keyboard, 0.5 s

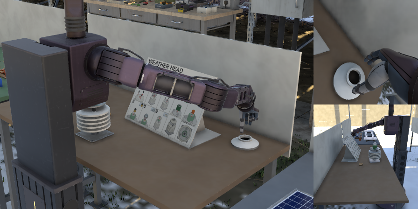R 343 711 1576, 1 100 2, 49 -3 87, 68, tips 12 -1 105, 20 80 105, 5 80 105, -9 34 56, -18 33 50. Base. Camera 791, 0 36 93, 100 1 0

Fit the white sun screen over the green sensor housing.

> d2 f9 w2 x1
